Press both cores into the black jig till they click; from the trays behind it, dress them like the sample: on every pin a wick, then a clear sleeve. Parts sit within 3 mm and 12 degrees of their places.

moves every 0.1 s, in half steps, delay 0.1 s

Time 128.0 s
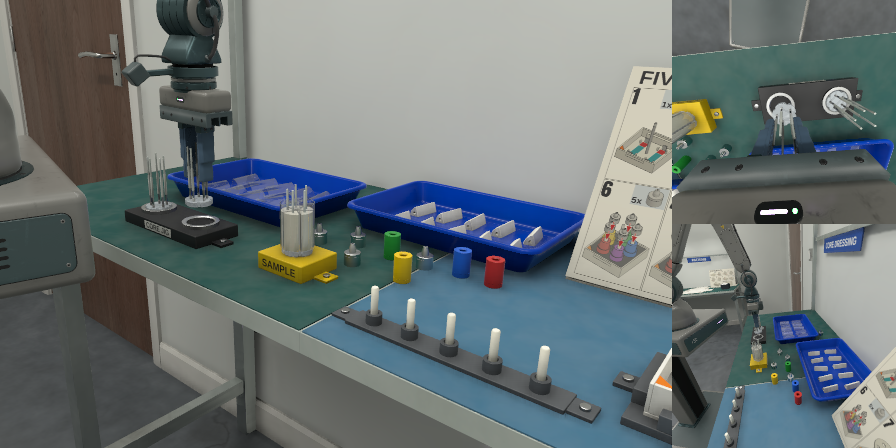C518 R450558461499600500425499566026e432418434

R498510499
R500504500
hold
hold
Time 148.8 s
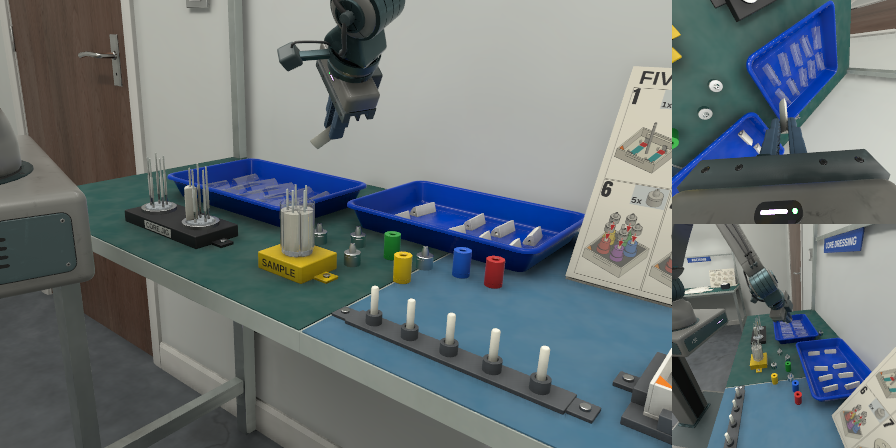C518 R494537470475576560442438553011e457424419

R422488488521404464500e490490493
R419488486527404466500e493492490
R417490485529404469500
R419492486532404469500
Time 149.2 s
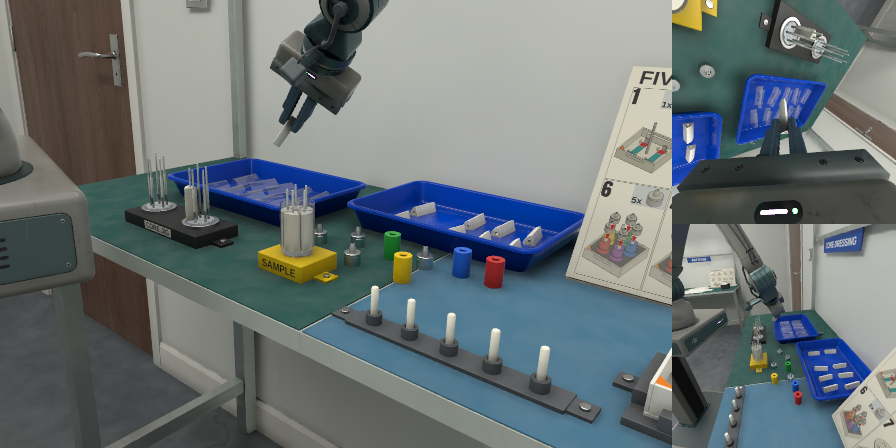C518 R479535468457574552413450499011e455422418

R420496484536406471500
R421498483538408475500
R426502483540412479500
R433504484540418482500
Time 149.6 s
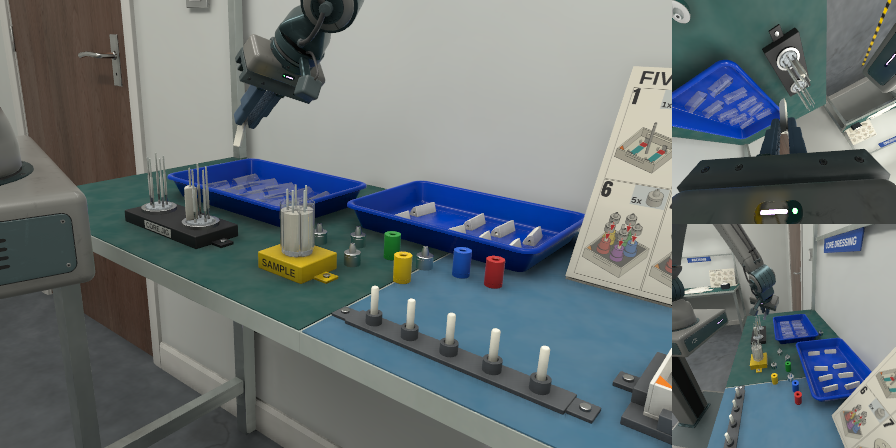C518 R463535465441572537429476434011e454421416

R443508486537428487500
R461510489530444489500
R475514494520460492500e506508512
R486512495512478497500
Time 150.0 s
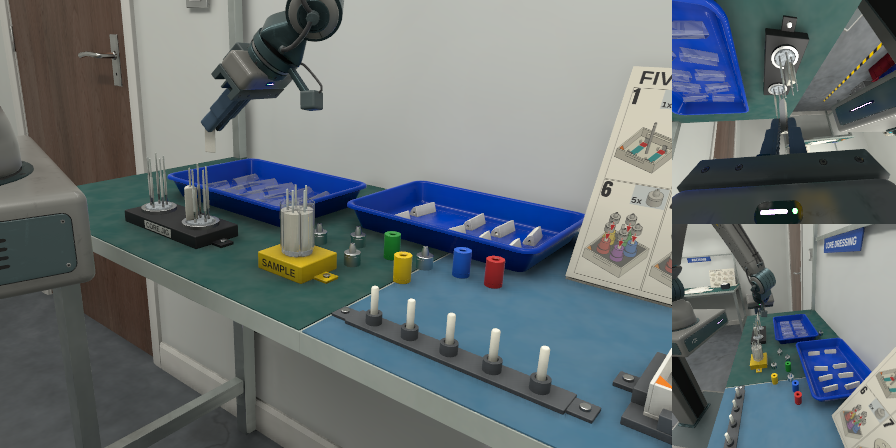C518 R454537462434570526462498408011e455422417

R494508498506488499500
R498504499503496500500
R500502500
hold
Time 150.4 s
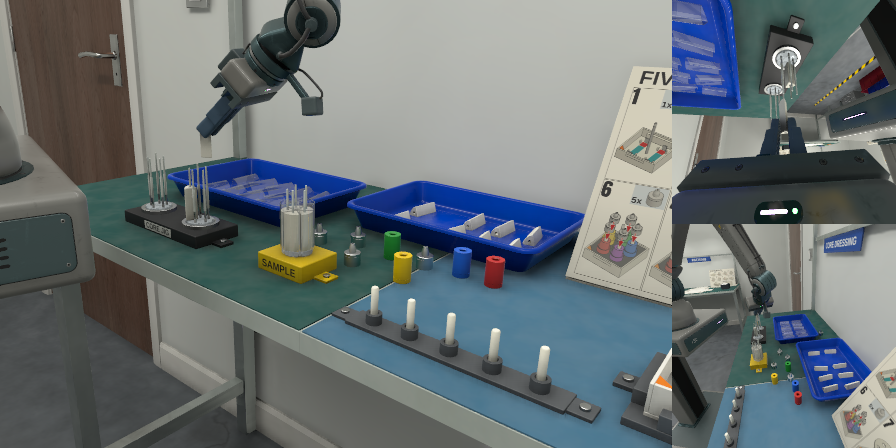C518 R453538462433570524466501406011e456423417

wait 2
R500504500500504500500
R500508500500506500500
R498514499
R498514499500504500500
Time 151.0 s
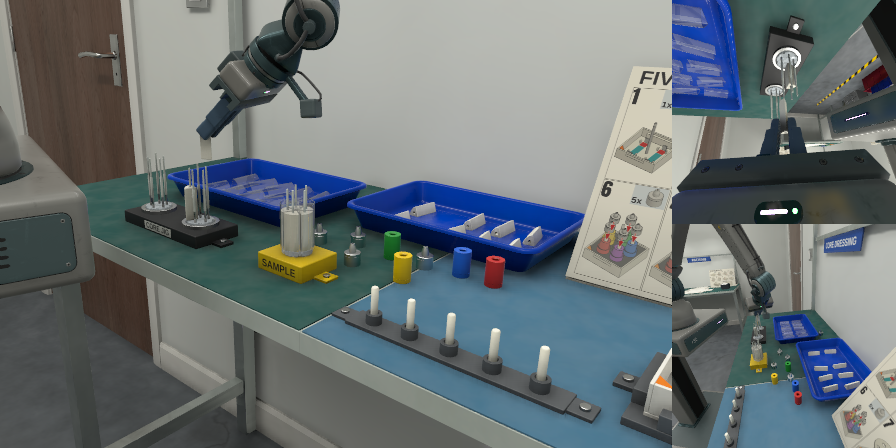C518 R453539462434570526464501407011e457423417

R500514500
R500512500
R500514500
R500518500
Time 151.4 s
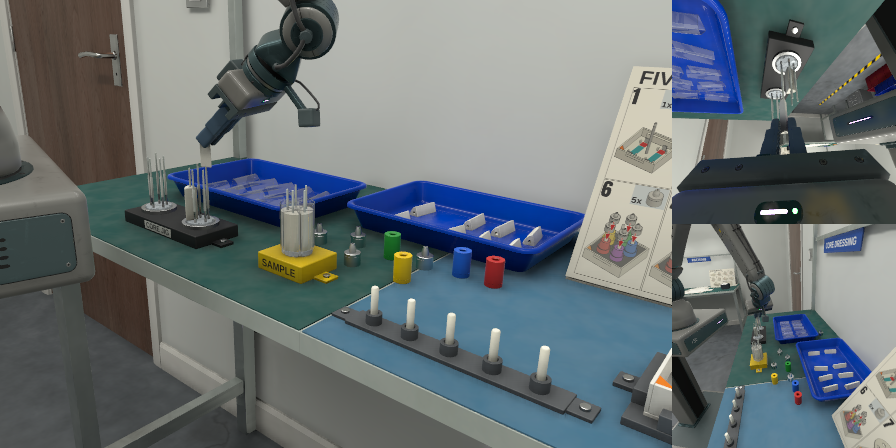C518 R453542462434570527463501407011e459425418

R500530500
R500540500
R500532500
R500518500
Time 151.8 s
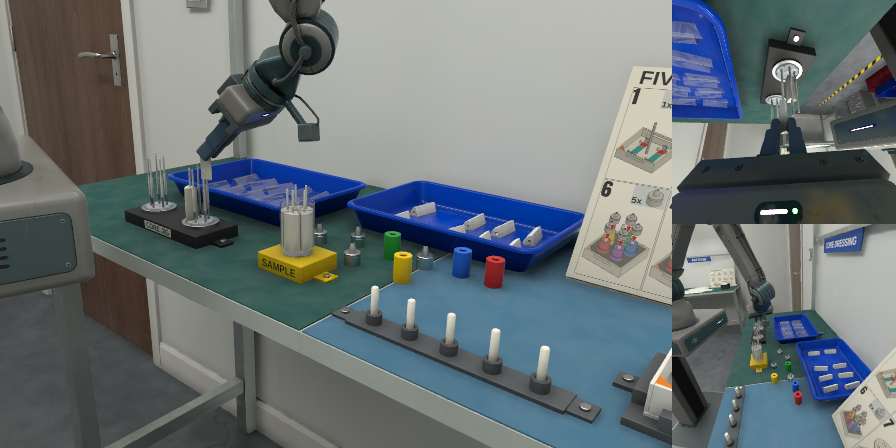C518 R453549462434570527463501407011e463429420

R500506500
hold
hold
R502504501498500499503
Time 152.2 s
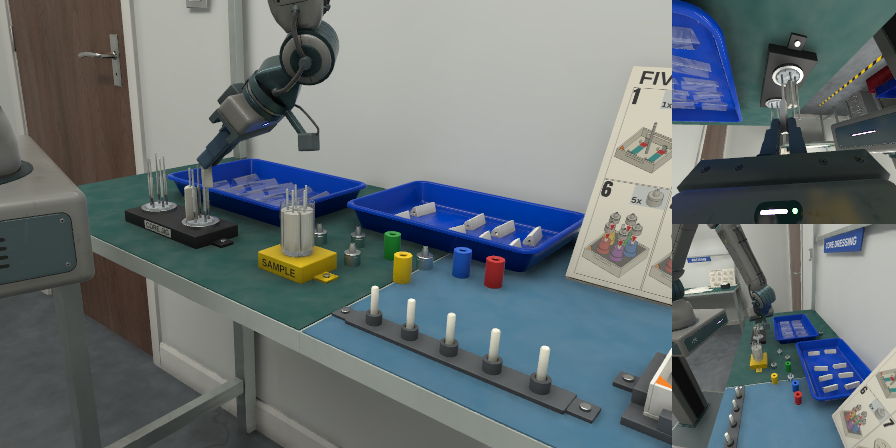C518 R453549462433570527463501407011e464430420

hold
R502504501498500499506
hold
R498500499500500500506
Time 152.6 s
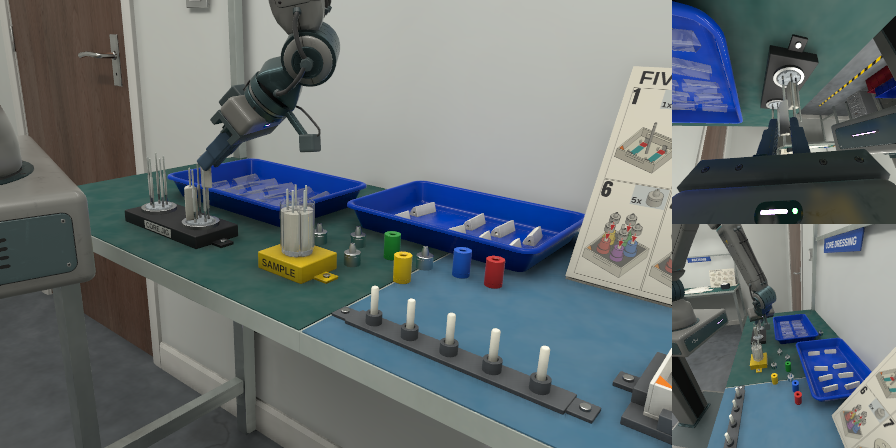C518 R453550462434570526463500407017e464430420

R498500499
hold
R499502502
hold
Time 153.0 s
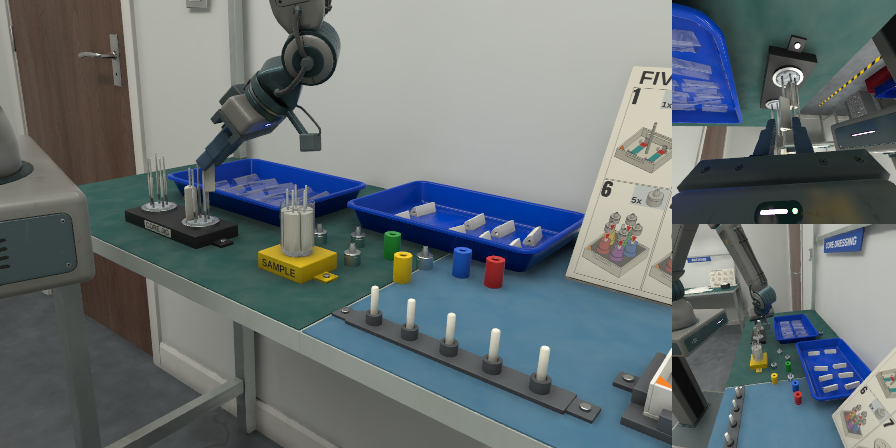C518 R453550462433570526463500407023e464430420

hold
hold
hold
R500486500
R500474500498500499500
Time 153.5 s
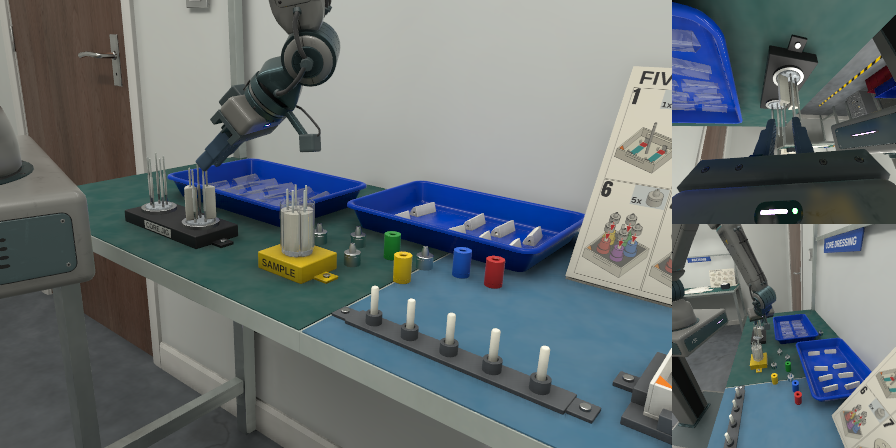C518 R453548462434570527463500407023e463429420

R506466502494494491500
R518470506488488482500
R540476517479480468500
R562484523471474454507
